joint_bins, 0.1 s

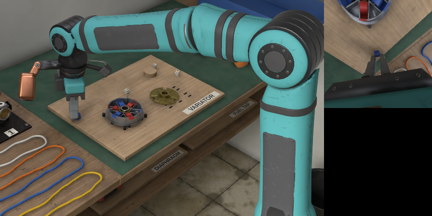R joints -5 5 107 0 68 -48, 683 57 38, 0 0 -100, -80 59 0, 13. Camera -175 846 893, 48 -66 -58, -78 -63 7

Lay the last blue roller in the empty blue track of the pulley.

128 127 126 128 131 128 0
